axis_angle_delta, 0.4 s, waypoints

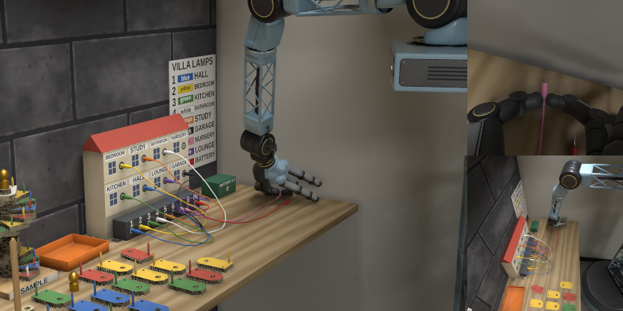R 492 -578 9, -20 -61 -76, -98 19 11, 3, tips 0 -15 158, 30 126 156, 0 11 160, -30 126 155. Base. Camera 234 1792 709, 17 -96 -23, -98 -17 0

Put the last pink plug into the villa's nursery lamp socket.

position: 7.4 6.9 12.3; rotation: 0.00 0.02 1.00 25.5; gripper: 0.0; thumb: 0.0 1.7 -1.1; index: 0.0 0.0 0.0; middle: 0.0 -2.7 -1.9; ring: 0.0 0.0 0.0
base: 0.0 0.0 0.0
